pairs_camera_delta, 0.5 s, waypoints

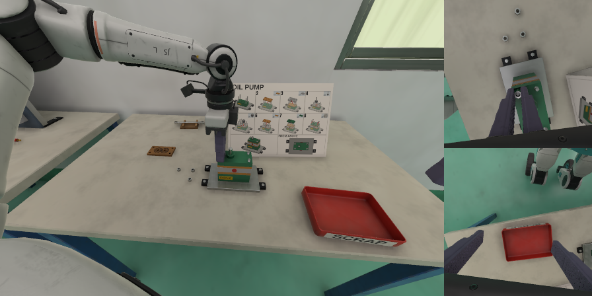R 370 54 185, -1 78 62, -92 -26 31, 128. L -4 25 466, 1 79 62, 16 -61 77, 12. Base. Head 24 38. Camera 429, 0 -78 -62

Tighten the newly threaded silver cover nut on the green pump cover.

R: position x=+0 y=+0 z=+0 | L: position x=+0 y=+1 z=-1 rotation rx=+0.1 ry=+33.6 rz=+26.6 grip=-12 | base forward=+0 left=+0 turn_left=+0.0 | head pan=-0.1 tilt=-0.1
